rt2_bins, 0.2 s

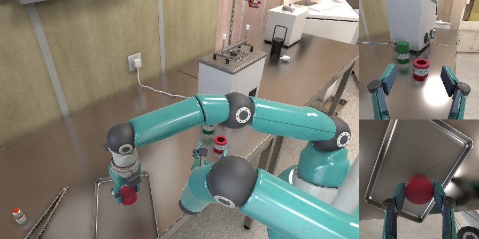R 641 4 88, 11 -11 -99, -65 -76 1, 49. L 402 -220 81, -22 -98 0, -98 22 0, 78. Camera 420 463 710, 11 -80 -60, -99 -14 0

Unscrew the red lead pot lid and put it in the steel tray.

0 130 130 101 128 128 128 150 128 128 128 128 128 128 49
